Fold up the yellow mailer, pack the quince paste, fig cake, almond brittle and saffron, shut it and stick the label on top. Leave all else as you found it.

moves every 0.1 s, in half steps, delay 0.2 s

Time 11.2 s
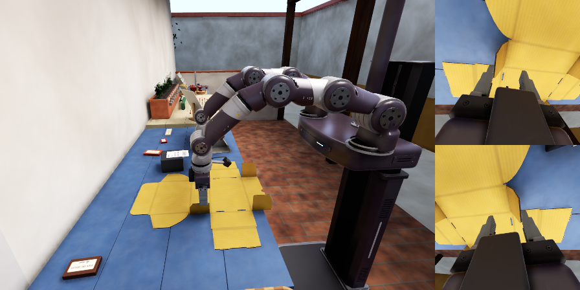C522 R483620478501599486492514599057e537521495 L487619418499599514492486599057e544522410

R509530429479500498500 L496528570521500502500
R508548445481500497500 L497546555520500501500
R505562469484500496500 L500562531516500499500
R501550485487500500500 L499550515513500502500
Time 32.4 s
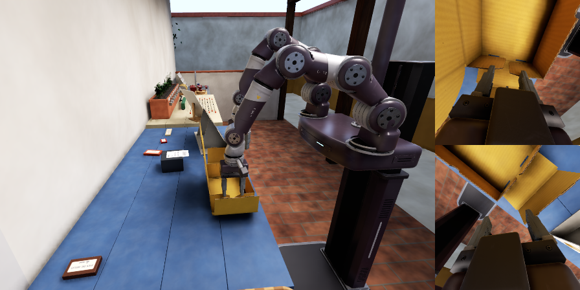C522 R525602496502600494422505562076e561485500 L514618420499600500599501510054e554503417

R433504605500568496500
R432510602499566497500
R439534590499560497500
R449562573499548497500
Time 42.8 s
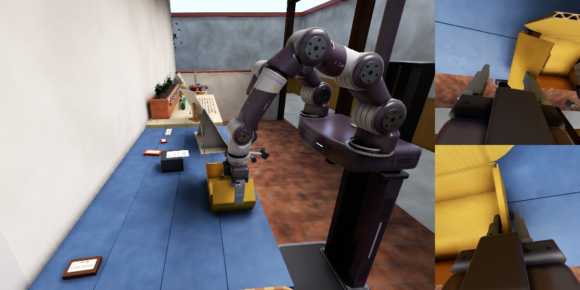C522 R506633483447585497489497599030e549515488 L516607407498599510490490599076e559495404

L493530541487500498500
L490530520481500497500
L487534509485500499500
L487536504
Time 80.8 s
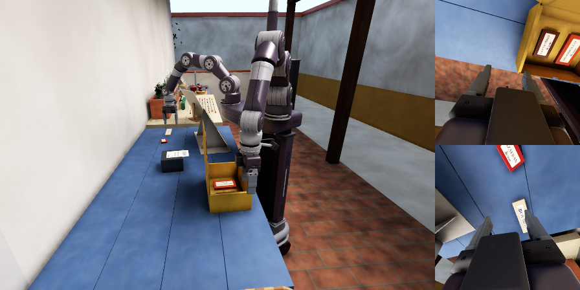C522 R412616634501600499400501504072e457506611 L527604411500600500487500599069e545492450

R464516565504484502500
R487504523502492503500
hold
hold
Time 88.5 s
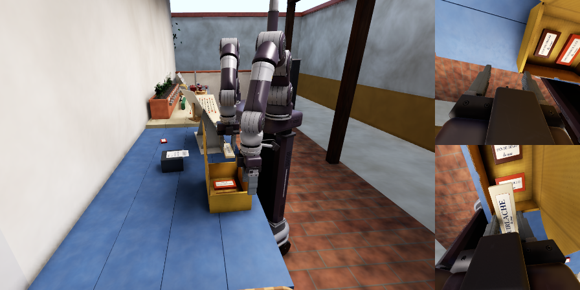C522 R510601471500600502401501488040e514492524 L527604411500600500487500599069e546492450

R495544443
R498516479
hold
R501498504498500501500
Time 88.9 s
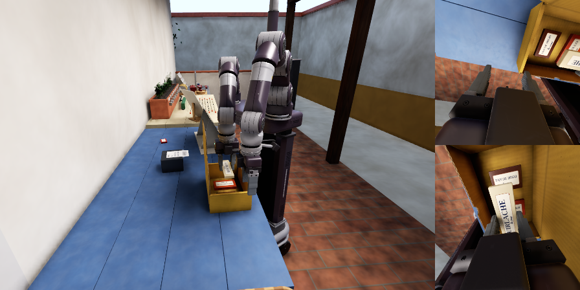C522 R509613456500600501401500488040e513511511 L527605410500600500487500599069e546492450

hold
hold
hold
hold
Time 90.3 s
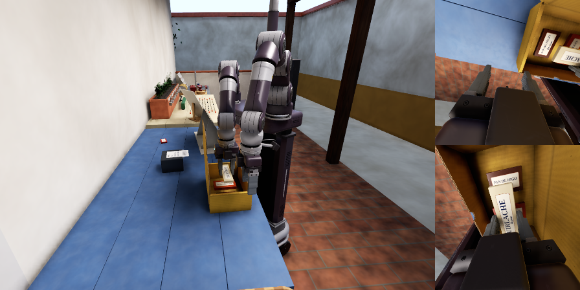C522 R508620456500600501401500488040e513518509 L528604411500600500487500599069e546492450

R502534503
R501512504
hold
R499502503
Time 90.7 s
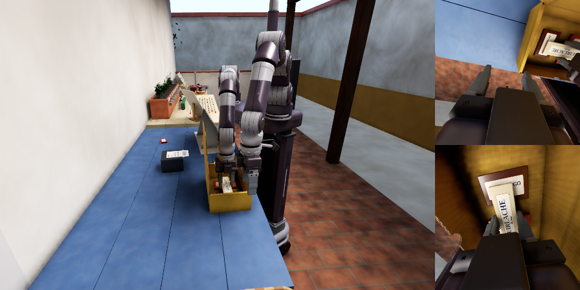C522 R508634455500600500401500488040e513528507 L527604411500600500487500599069e546492450

hold
R499502503500502500514
hold
hold
hold
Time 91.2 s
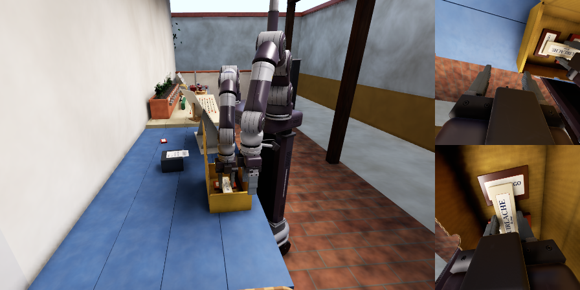C522 R508634455500600500401500488041e513528507 L528604411500600500487500599069e546492450

hold
hold
R501456502500500500522
R501416502
R501396504
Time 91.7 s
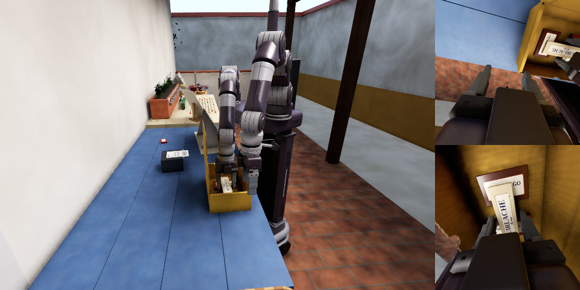C522 R508634456500600500401500488054e513529507 L527604411500600500487500599069e546492450

R502398513500498500500
R501414552
R500434594502496499500
R501442617502496499500
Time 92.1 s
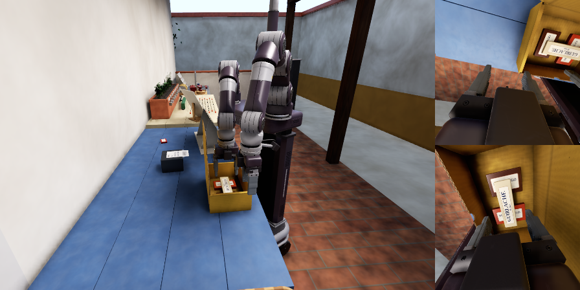C522 R508615456500600499401500488076e513513511 L528604411500600500487500599069e546492450

R502444621502496499500 L499496503
R500444623503496501500
R499446621503496501500
R492450621503496501500
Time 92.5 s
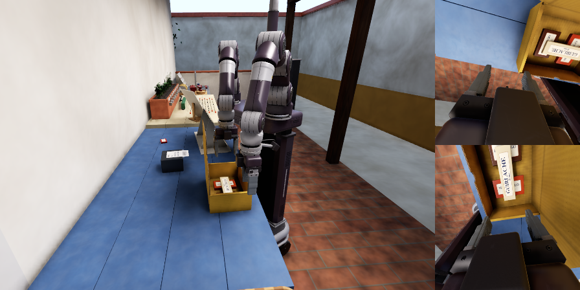C522 R509603477500600499401500485076e513493525 L527604411500600500487500599069e546492450

R477458617503496501500
R446478603503496501500
R418500589503496501500
R400514574503496501500
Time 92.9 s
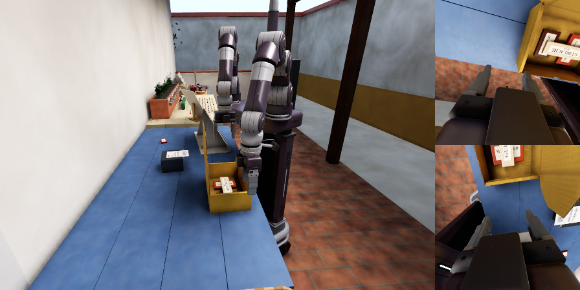C522 R507592501500600499402500482076e513478543 L527604411500600500487500599069e546492450

R392520565503496501500
R389522565502496503500
R390522566502496503500
R393524570502496503500
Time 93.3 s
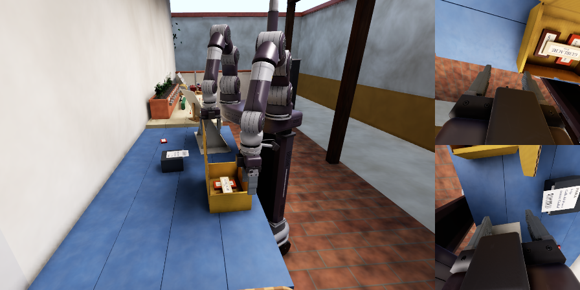C522 R487594517501600499402501479076e503476550 L527604411500600500487500599069e546492450

R392526572502496503500
R391528575502496503500
R393526577501496502500
R395526577501496502500
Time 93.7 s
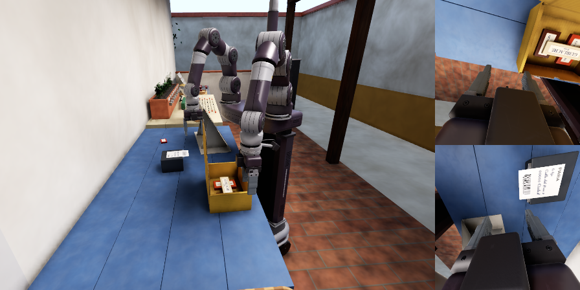C522 R465599530501600500403501476076e488480554 L527604411500600500487500599069e546492450

R398526581502496503500
R406528590
R414528598502496503500
R423526604
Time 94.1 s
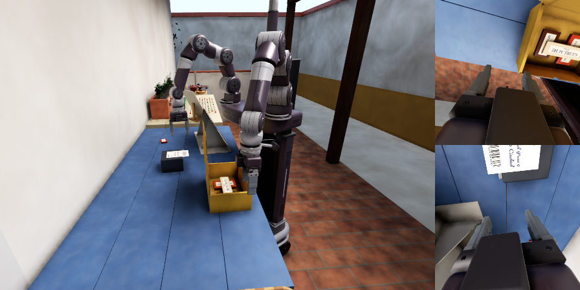C522 R443605546501600499404501473076e473486561 L527604411500600500487500599069e546492450

R429524610502496503500
R433524612502496503500
R436526613501496502500
R435526611501496502500
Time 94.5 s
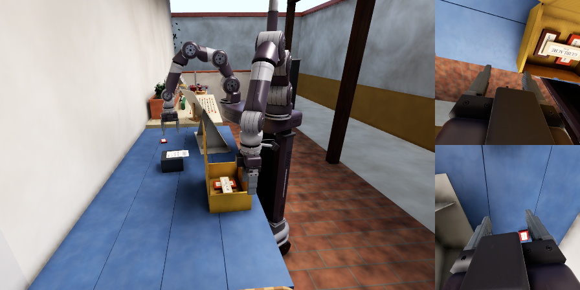C522 R426611567501600499405500470076e462493573 L527604411500600500487500599069e546492450

R435526611501496502500
R435524611504496502500
R440524605504496502500
R464514568
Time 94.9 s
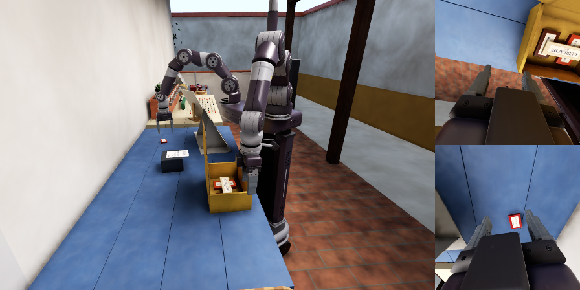C522 R413617590501600499406500467076e454502587 L527604411500600500487500599069e546492450

R487504528
hold
hold
hold
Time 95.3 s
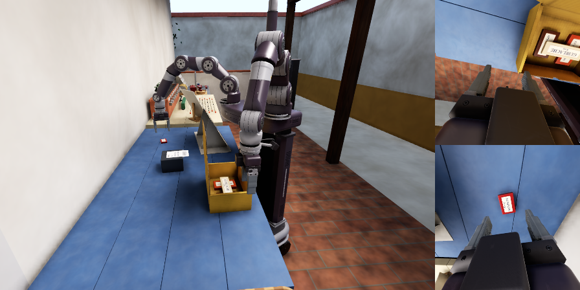C522 R404620604500600500406500465076e450510595 L527604411500600500487500599069e546492450

hold
R502530496500500500490
R503560491
R504576492
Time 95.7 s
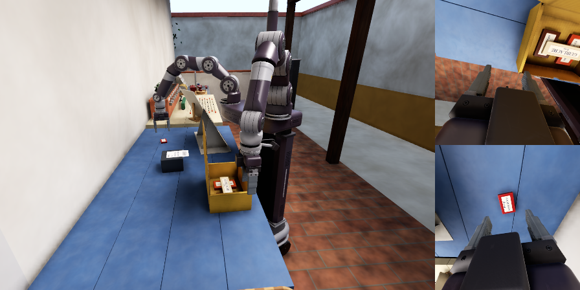C522 R405620604500600500406500466076e450509595 L527604411500600500487500599069e546492450

R501570497
R502550499
R502528499
R502510499
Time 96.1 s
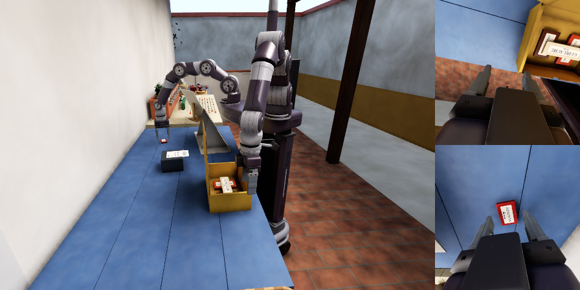C522 R405635603500600500406501466066e446521595 L527604411500600500487500599069e546492450

hold
hold
hold
hold
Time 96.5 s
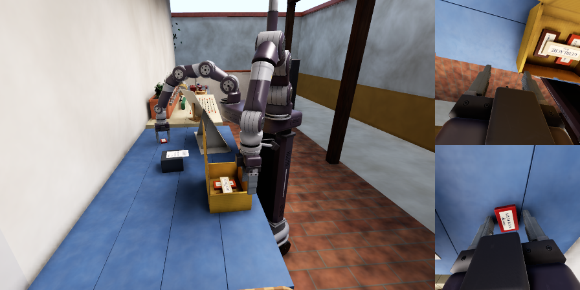C522 R405639602500600500406500466066e445524595 L527604411500600500487500599069e546492450

R503498501
hold
hold
hold
R503498501500498500474
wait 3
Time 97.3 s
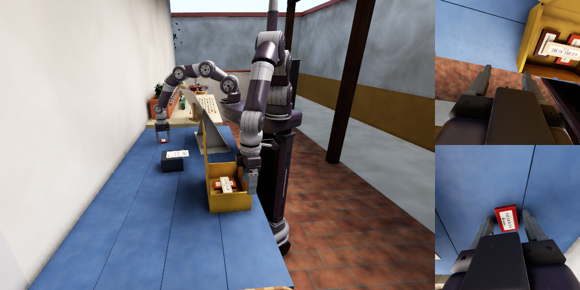C522 R405639602500600500406500465052e445524595 L527604411500600500487500599069e546492450

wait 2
R502478499500500500496
R503456501
R503430501500500500505
R506418494
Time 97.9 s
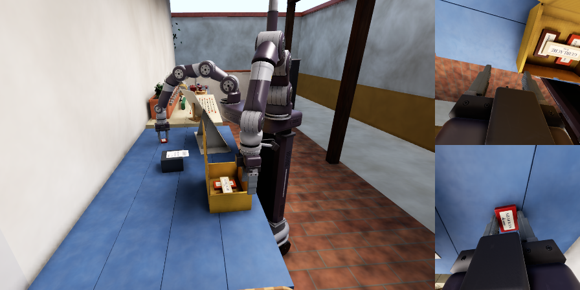C522 R405637602500600500406500465042e446522595 L527604411500600500487500599069e546492450

R520428462499498498500
R538450427499496498500
R547462408500496500500
R549462404499494498500
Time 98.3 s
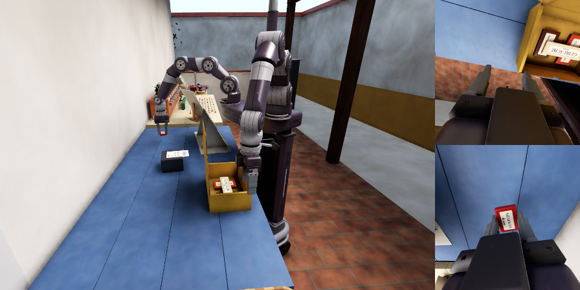C522 R406622599500600500407500464041e450510593 L527604411500600500487500599069e546492450

R549462407499494498500
R549462407497494499500
R549462407497494499500
R549464407499494498500
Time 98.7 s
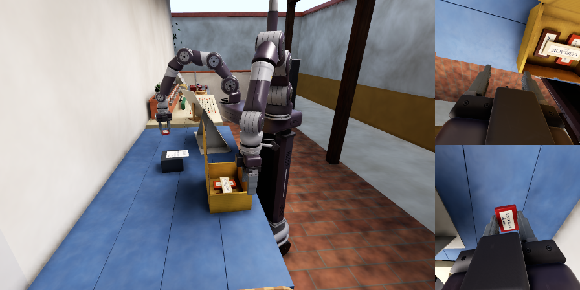C522 R416614580500600501408500461041e456499581 L527604411500600500487500599069e546492450

R549464407499494498500
R548462406499494498500
R549462407498494497500
R546466414496496498500
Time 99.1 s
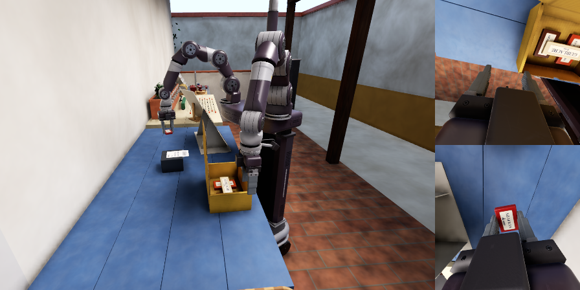C522 R425607560499600501410500457041e464491569 L527604411500600500487500599069e546492450

R529478447497496499500
R511492481
hold
hold
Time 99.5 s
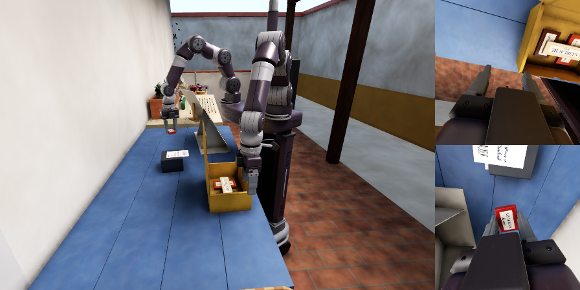C522 R434600544499600500411500454041e472486561 L527604411500600500487500599069e546492450

hold
hold
R501494502 L501494502
R501480502e499484498 L501482502e499484498
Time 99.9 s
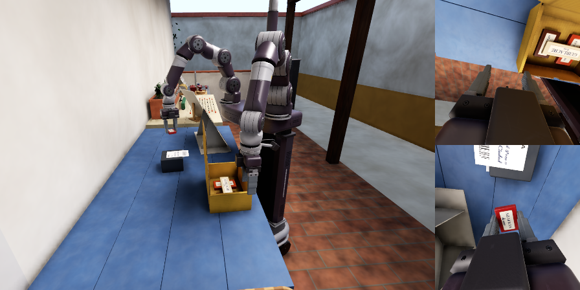C522 R434600543500600500412500453041e472486561 L527604411500600500487500599069e546492450

R501464502e499466498 L501464502e499466498
R501452502e499456498 L501450502e500456500
R501446502e503454501 L502446503e501452504
R501448502e503454501 L501448502e499454503
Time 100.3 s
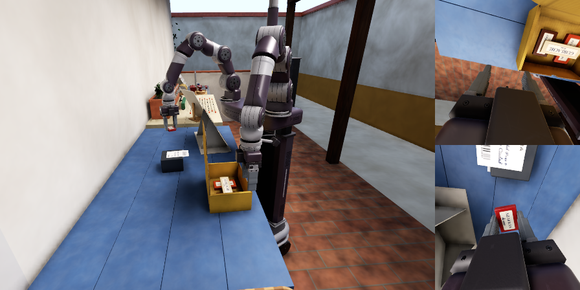C522 R434595543500600500412500453041e472482561 L527599411500600500487500599069e546488450

R501454502e500458500 L501452502e500458500
R501460502e496462498 L501460502e499462498
R501472502e492468496 L501472502e496468493
hold
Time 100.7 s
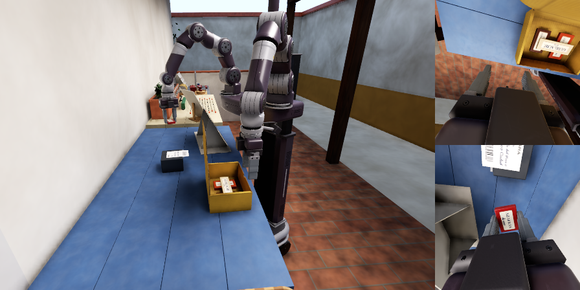C522 R433585543500600500412500453041e473472561 L527589411500600500487500599069e546478451

hold
R501498502
hold
hold
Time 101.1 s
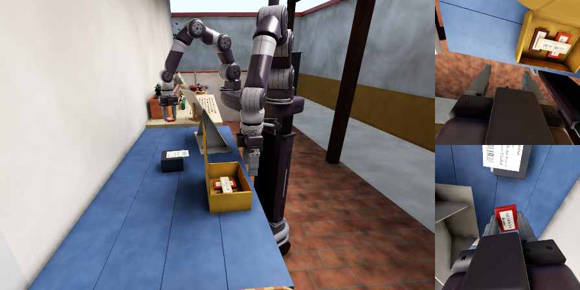C522 R434583543500600500412500453041e472468561 L527587411500600500487500599069e546474450

B500501499
B498505497
B495513492
B492522486
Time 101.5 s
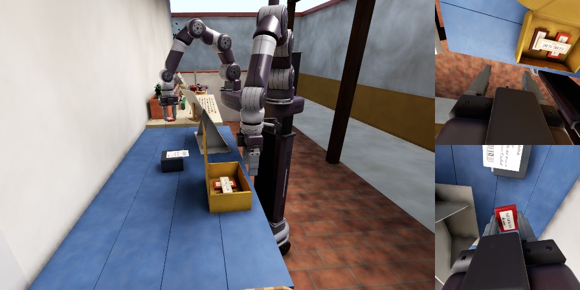C522 R434582543500600500411500454041e472468561 L527586411500600500488500599069e546474450

B489531481
B487539477
B485545472
B483551468
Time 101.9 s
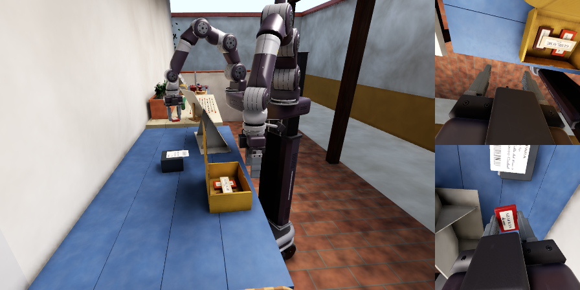C522 R442582543500600500409500457041e480468559 L530586406500600500492500600069e549474445

L500498500 B481557465
B479561462
B478565460
B478567459
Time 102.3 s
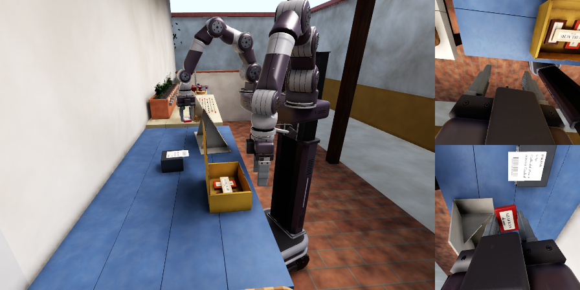C522 R460582539500600500406500466041e498468552 L534586394500600500502500600069e557474433

B478568458
B478568458
B479567458
B479564460
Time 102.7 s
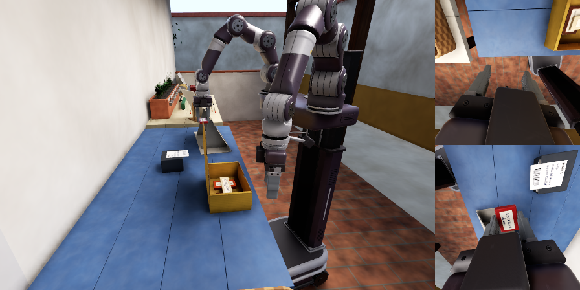C522 R483582532500600500402500478041e522468540 L539586379500600500514500599069e566474415

B480561462
B481557465
B483551468
B485545472
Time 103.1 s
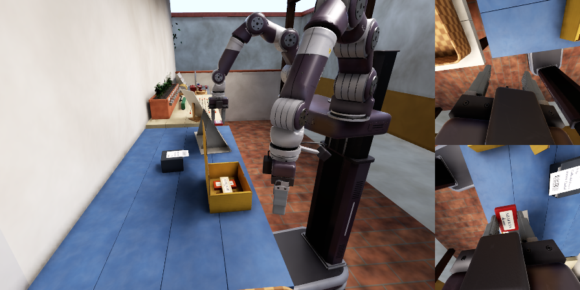C522 R503582522500600500401500490041e543468526 L540586364500600500525500597069e571474396

B487538477
B489530482
B492521487
B495513491
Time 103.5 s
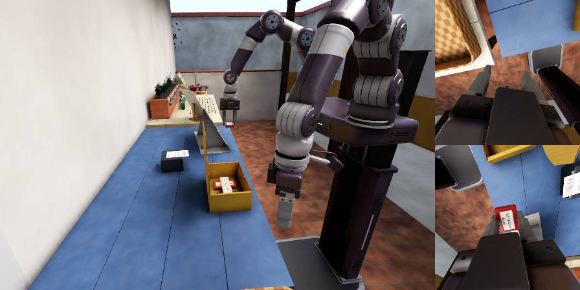C522 R516582514500600500400500498041e557468515 L541586354500600500533500594069e574474383

hold
hold
hold
hold
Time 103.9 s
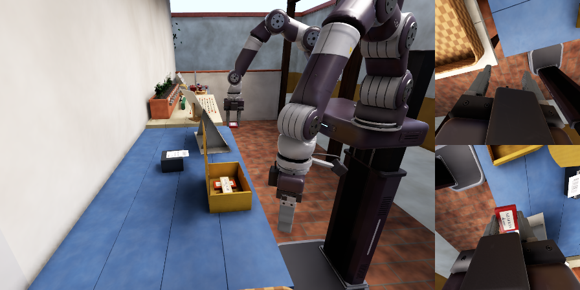C522 R519582513500600500400500500041e561468511 L541586352500600500535500594069e575474379

hold
hold
hold
hold
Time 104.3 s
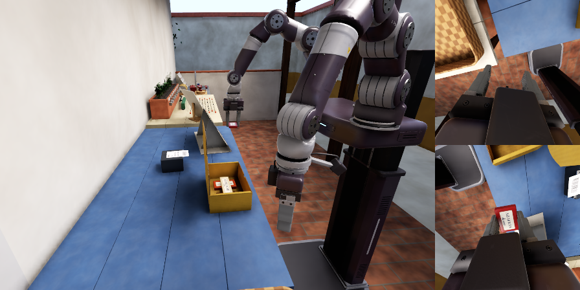C522 R519582513500600500400500500041e562468511 L541586352500600500535500594069e575474379

R500502496
R493522458500498500500
R486544417500494500500
R482556395500492500500
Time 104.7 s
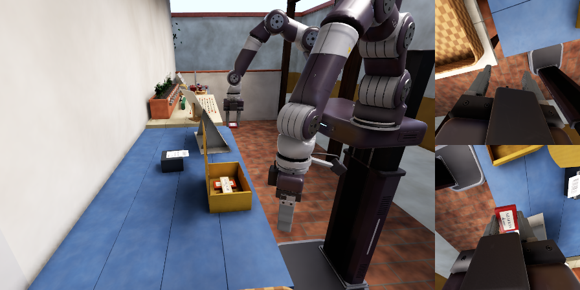C522 R519583512500600500400500500041e561468511 L541586352500600500535500594069e575474379

R482558390497492501500
R483556393497494501500
R483556393497494501500
R483556393497494501500
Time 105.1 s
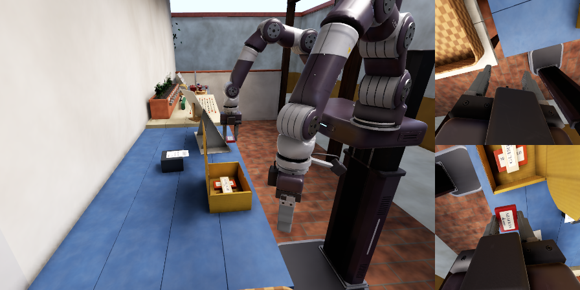C522 R515595490501600501400501495041e554477499 L541586352500600500535500594069e575474379

R483556393496494503500
R483556393496492503500
R484552400497492501500
R490532438
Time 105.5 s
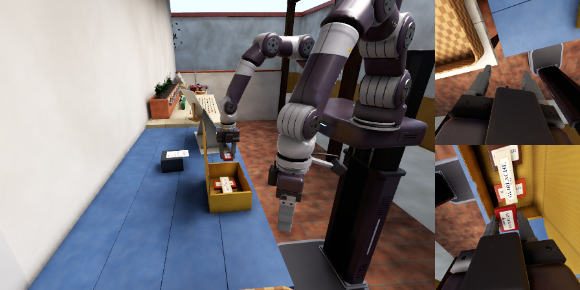C522 R511607468500600500400501490041e549491484 L541586352500600500535500594069e575474379

R498512478
hold
R503498504
hold
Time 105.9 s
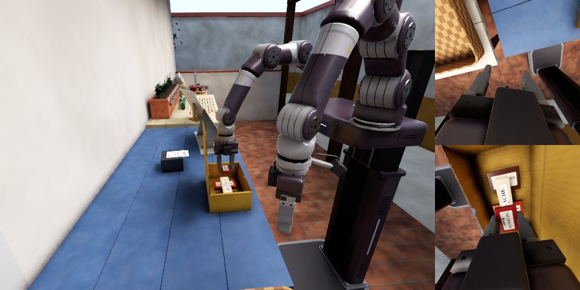C522 R509613456500600500401500488041e548500476 L541586352500600500535500594069e575474379

hold
R503528499
R505558498
R506574501
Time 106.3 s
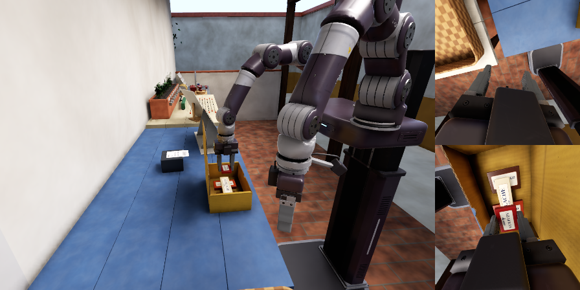C522 R509614456500600500401500488041e548500476 L541586352500600500535500594069e575474379

R504570502
R504552502
R502530501
R502512501
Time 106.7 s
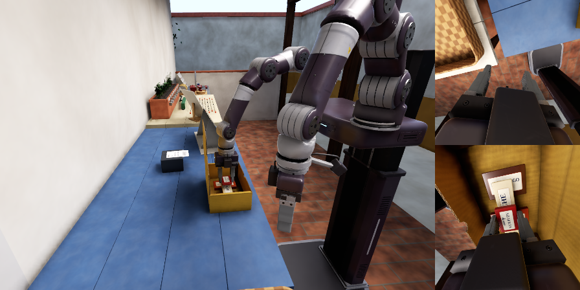C522 R510629456501600500401501488041e546512475 L541586352500600500535500594069e575474379

hold
hold
hold
R502500501500500500515
hold
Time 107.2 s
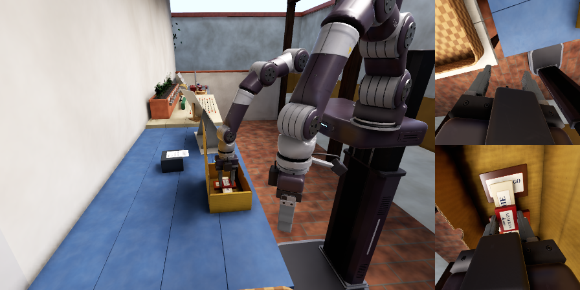C522 R510631456500600500401500488041e545516474 L541586352500600500535500594069e575474379

hold
R503498504
hold
hold
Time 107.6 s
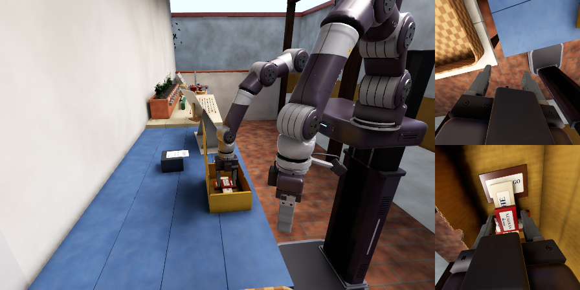C522 R510631456501600500401500488056e545516474 L541586352500600500535500594069e575474379

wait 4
R501498503
hold
hold
hold
R503464504 L478492529499518502487
R503428504 L452488556498534504500
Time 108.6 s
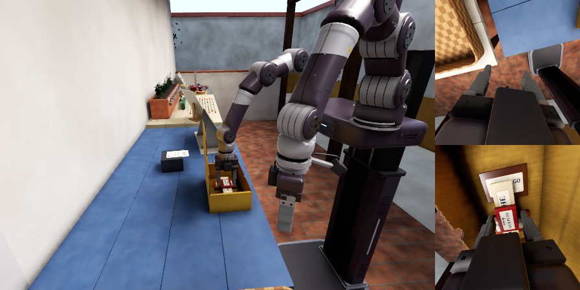C522 R510631456500600500401500488056e545516474 L541586352500600500535500594069e575474379

R501410503 L439484570495542504500
R502408508500500500500 L439484570495542504500
R503398529501500503500 L439486570497542505500
R501390553500500504500 L440486568499542506500
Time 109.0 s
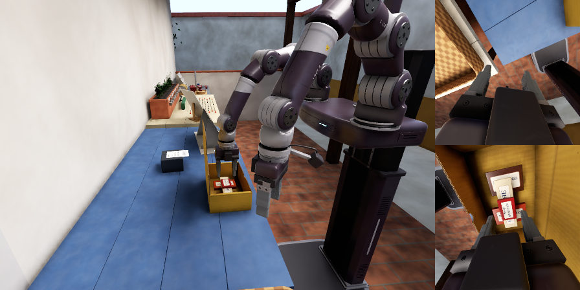C522 R510617457500600500401500488056e547505475 L531584363498600498556503583069e572473385

R493390571499500506500 L442486569499544506500
R484396580499500506500 L439486570497544505500
R475406589502500505500 L439486570497542505500
R463414594502500505500 L438486569497542505500
